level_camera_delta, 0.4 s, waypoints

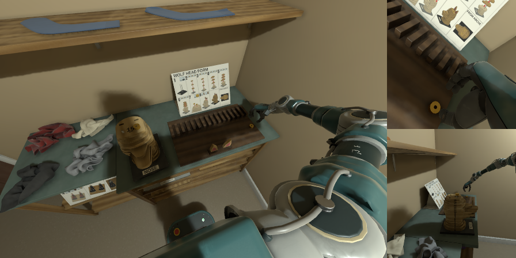R 390 624 545, 0 100 -1, -43 1 90, 36, tips 15 21 124, 23 72 125, 6 73 126, -10 40 66, -21 39 59. Base. Head -20 53. Camera 727, 0 80 59, 100 0 0

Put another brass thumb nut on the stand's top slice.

R511565504500530500501t499499500i500500500m500500500r500500499l500500500 B500500500 E500500
